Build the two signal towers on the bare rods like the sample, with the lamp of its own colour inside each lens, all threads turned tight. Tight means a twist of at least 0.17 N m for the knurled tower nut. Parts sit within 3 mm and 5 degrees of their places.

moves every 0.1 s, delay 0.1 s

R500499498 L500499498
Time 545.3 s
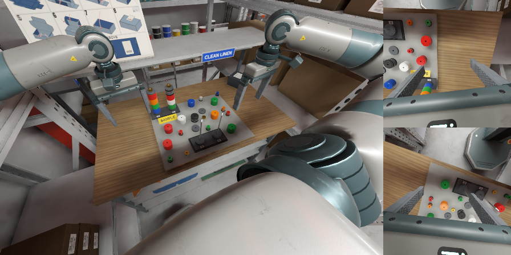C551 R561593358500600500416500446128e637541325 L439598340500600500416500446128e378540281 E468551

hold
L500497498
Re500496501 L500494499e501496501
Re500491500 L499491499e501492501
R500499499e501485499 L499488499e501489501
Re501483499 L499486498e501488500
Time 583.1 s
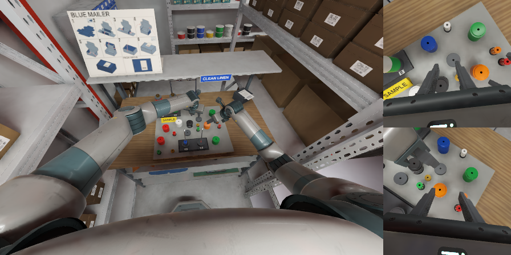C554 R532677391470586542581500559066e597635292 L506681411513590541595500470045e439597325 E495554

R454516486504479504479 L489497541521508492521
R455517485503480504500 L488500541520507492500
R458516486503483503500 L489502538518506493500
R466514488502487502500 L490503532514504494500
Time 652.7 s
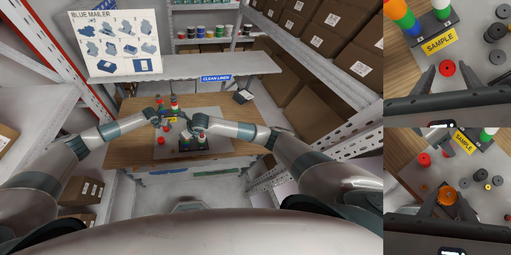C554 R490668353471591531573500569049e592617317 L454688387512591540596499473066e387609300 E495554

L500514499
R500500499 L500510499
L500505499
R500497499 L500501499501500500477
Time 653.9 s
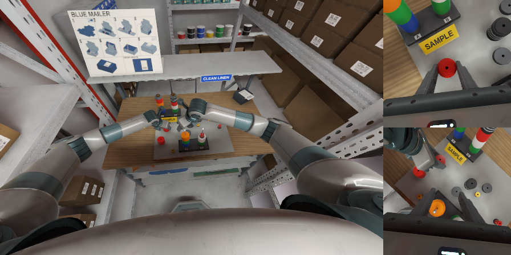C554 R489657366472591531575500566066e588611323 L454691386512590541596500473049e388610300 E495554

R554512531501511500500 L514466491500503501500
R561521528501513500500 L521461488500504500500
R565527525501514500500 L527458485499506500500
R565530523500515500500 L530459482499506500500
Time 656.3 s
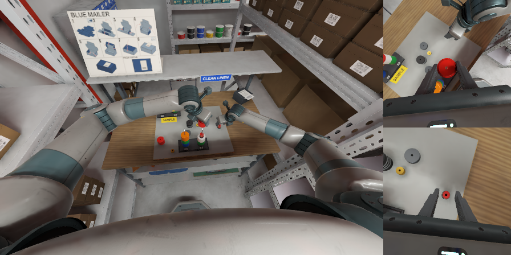C554 R552687392489591540596500526045e618611305 L516636356527591533577500436049e415592324 E495554

hold
hold
hold
hold
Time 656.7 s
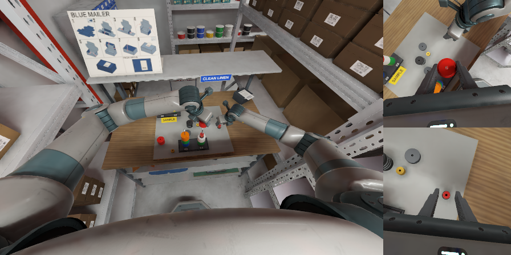C554 R552687392489591540596500526045e619611305 L517636356528591532576500436049e416592324 E495554

hold
R499498499
L498499499
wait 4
L499506498
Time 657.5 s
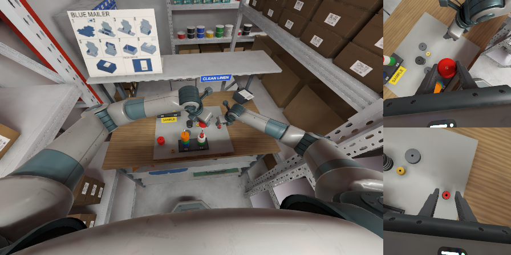C554 R552686392489591540596500526045e619611305 L517636356528591532576500436049e416592324 E495554

L499513498
L499517498
R499500499 L499515499e499505497
R498503498 L498511499
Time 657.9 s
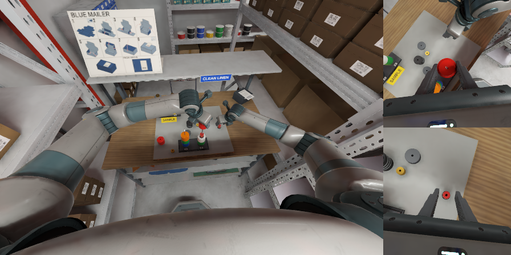C554 R552686392489591540596500526045e619611305 L517641356528591532576500435049e416595323 E495554

R498508498 L498509499
R498513498 L499509499
R499516499 L499510499
R500515499 L499517499
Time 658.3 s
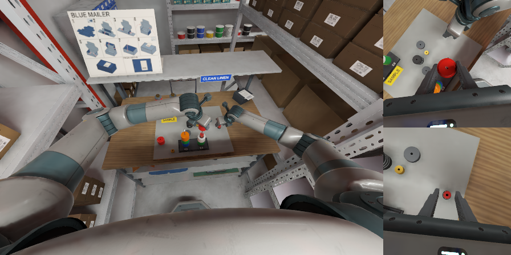C554 R552691392489591540596500526045e617613305 L517644356528591532576500436049e415596322 E495554

R500511499 L499524498
L499533498
R499502499501500500471 L499538498
L499538499
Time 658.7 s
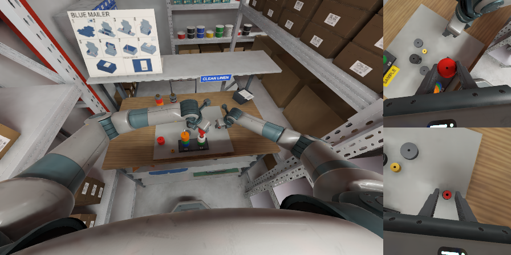C554 R552694392489591541596500526025e616614304 L517654356527591532576500436049e415602319 E495554

R499499498 L499535499
L499529499
L499523499
R499495498 L499517499
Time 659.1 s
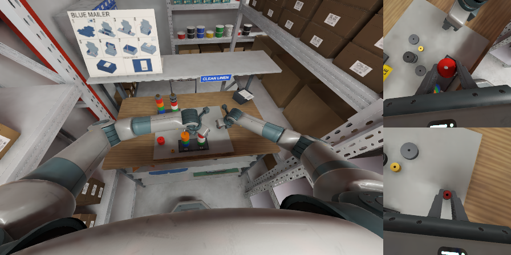C554 R552694392489590541596500526021e617614304 L517665356528591532576500436049e415607316 E495554

R498489498 L499511499
R495480496 L499506498
R490473494500499500500 L499502498500500500517
R484467489500497500500
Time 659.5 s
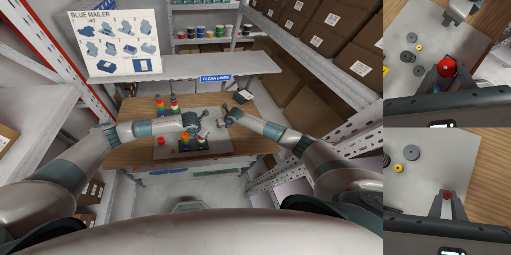C554 R550689391489590541596500526021e618613304 L517668356528591532576500436053e415609315 E495554

R478463486500495500500e503488509
R472461482499493500500
R469462479499492500500 L498498498
R466463477499492500500 L495497494
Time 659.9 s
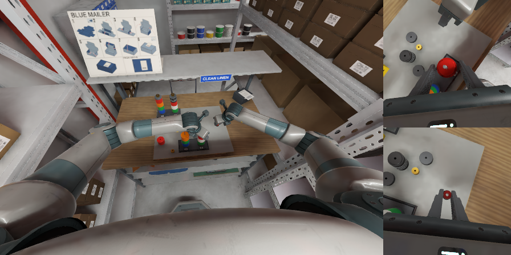C554 R543677386486591540594500533021e619609307 L517668356527591532576500436066e415609315 E495554

R465463476500491500500 L490497487
R464463476500491500500 L484497475500499500500
R464463476500490500500 L478498463500498500500
R464465476500490500500 L473502454500495500500e475511483
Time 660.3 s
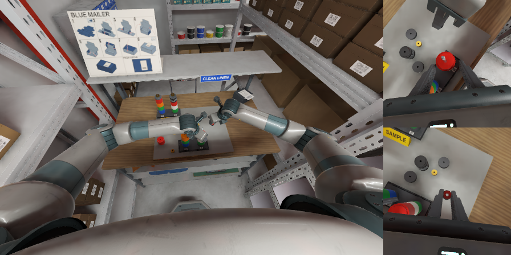C554 R533666379483591539591500541021e618608309 L514668351527591532577500436066e413609313 E495554

R464465476500490500500 L468506452500492500500
R463466475500490500500 L464509459500490500500
R463466475500490500500 L460510472500489500500
R463467475499490500500 L452512489500487500500
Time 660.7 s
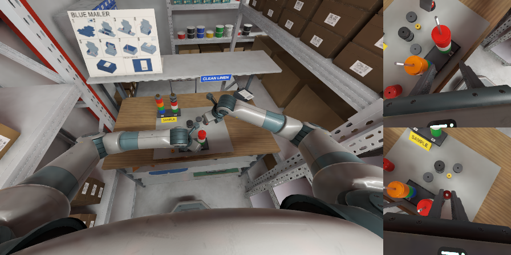C554 R521655372479590537586500551021e614606314 L503669337525590535582500443066e404614307 E495554

R462468475499490500500 L445513504500485500500
R461470475499491500500 L440513517500483500500e460495478
R460472474500491500500 L438513524500482501500e463492480
R459476474500492500500 L438512530500481501500e466490483
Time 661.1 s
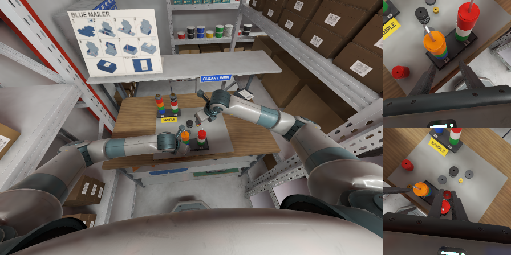C554 R507644363474591533579500561021e605604321 L483674340517591539592500460066e389615297 E495554

R459480474500492500500 L440513532500482500500e470491483
R462485477500493500500 L441513533500483500500e473491485
R467490480500495500500 L442513534500483500500e476491486
R474494485500496500500 L445512532500485501500e480491489
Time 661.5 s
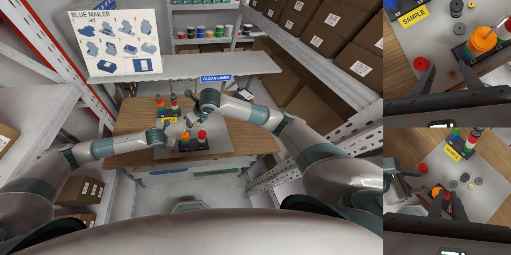C554 R496639356472591531574500567021e596603326 L466679349510591541597500477066e381612292 E495554

R482497489 L451511529501488501500e484492491
R490499493 L463509523501491500500
L473506516501494500500
L486503509
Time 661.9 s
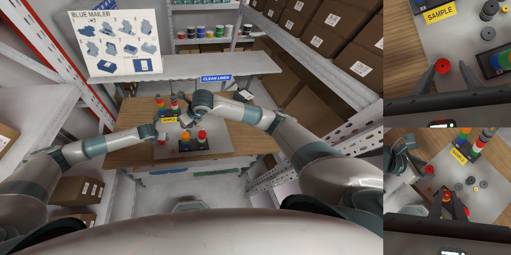C554 R490638352471591531573500569021e589604328 L450683359504591542600499491066e375609288 E495554

hold
hold
hold
L500499499
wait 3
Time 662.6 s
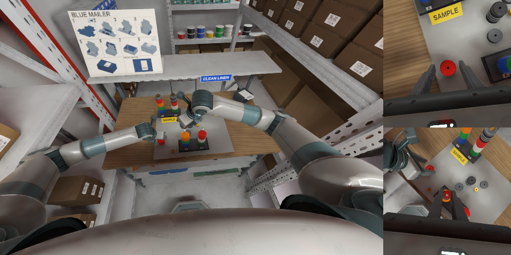C554 R490638352471591531573500569021e589604328 L448683360503591542600500492066e374609288 E495554

R502499499 L502499499
hold
hold
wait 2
R500505499
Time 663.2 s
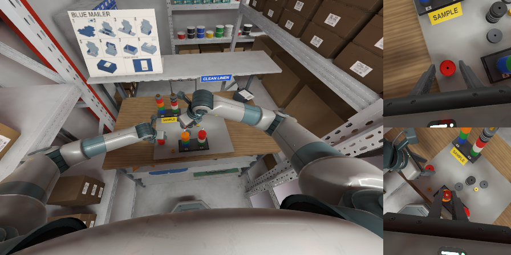C554 R490638352471591531573500569021e590604328 L448683360503591542600500492066e374609288 E495554

R500511499
R501514499
R501512499
R501510499 L501502500
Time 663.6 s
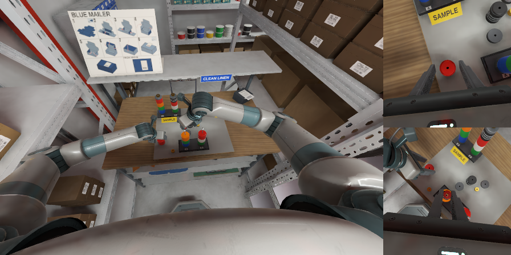C554 R490641352471591530572500569020e590605327 L448683360503591542600500492066e374609288 E495554

R501509499 L501506500
R500513499 L500513500
R500517499 L500518499
R501523499 L500520499
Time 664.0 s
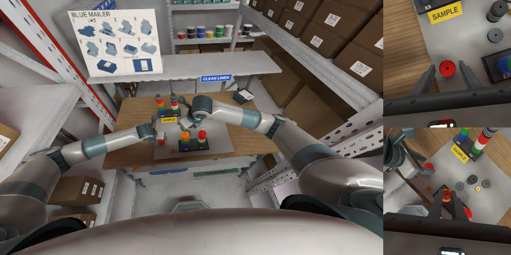C554 R490646353471591530573500569020e591608325 L448686361503591542600500492066e375611287 E495554

R501527499 L501519498
R501528498e505510491 L501515499
R501524499 L501510499
R500518499
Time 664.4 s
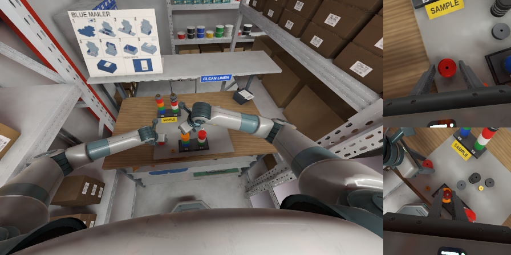C554 R490654353471591531573500569020e592612322 L448692360503591542600500492066e377613286 E495554

R500512499
hold
hold
R501501499
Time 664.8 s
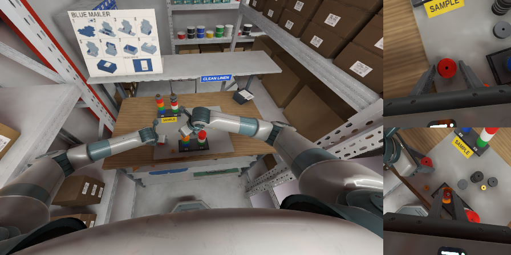C554 R490658353471591531573500569021e592613321 L448693360503591542600500492066e377614286 E495554

L500499499500500500478
hold
hold
hold
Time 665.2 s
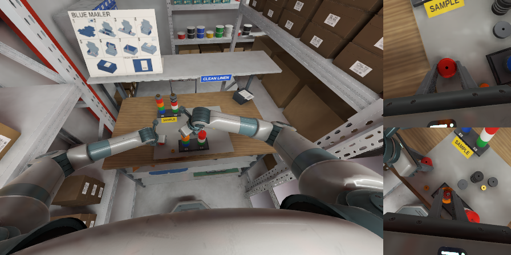C554 R490658353471591531573500569020e592613321 L448693361504591542600500492049e377614286 E495554

R501501499500500500540
R501501499500500500540 L501499499500500500494
R501500499500500500535
hold
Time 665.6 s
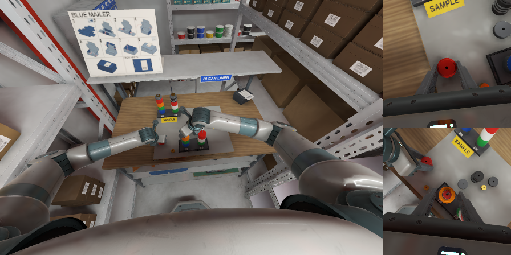C554 R490659353471591531573500569062e592613320 L448693360503591542600500492049e377614286 E495554

hold
hold
L501497499
L501493499
R498498502 L501486499
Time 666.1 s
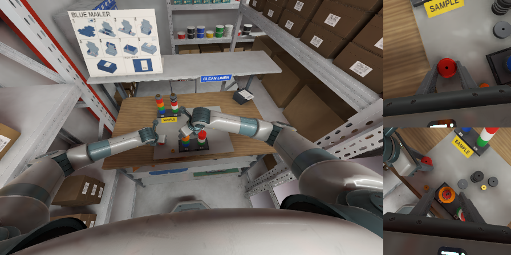C554 R490659353471591531573500569066e592613321 L448693360504591542600500492049e377614286 E495554

R494497506 L502479499
R490497516 L506471498500502500500e497487510
R487500527 L509464498500503500500
R488507539 L514459497500505500500
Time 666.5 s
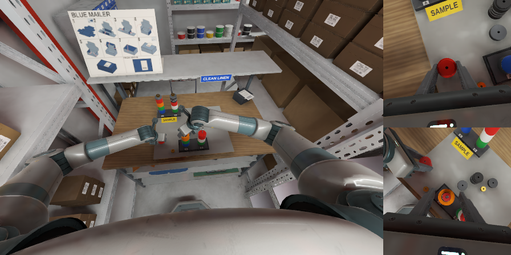C554 R488658355471591531573500569066e590612322 L449688360504591542600500492049e375612287 E495554

R493516548 L517456495500506501500
R501524552 L521455494500507500500
R510529552 L523454494500508500500
R516533551501499501500 L524455493499509500500e504481520
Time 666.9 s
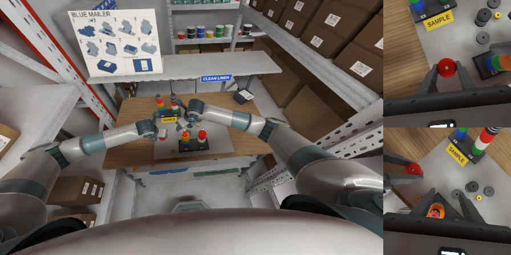C554 R486664371471591530572500569066e586611324 L455672359507590542599500485049e375605292 E495554

R520536549 L524454493500509500500e505480521
R522536546 L524455493500509500500
R521533541 L524456493500509500500
R518528534 L525456493500509500500
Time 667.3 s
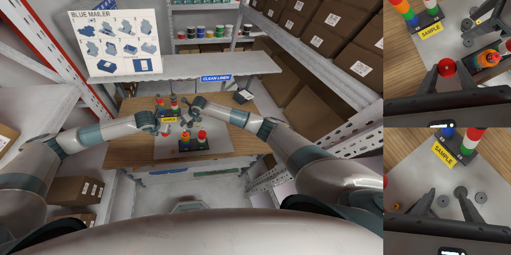C554 R491676388471591530572501570066e585611324 L462657357511590541597500475049e377599299 E495554

R513521525 L527457493500509500500
R509513516 L531459493500509500500
R505506508 L534462493499509500500
L537468493500508500500
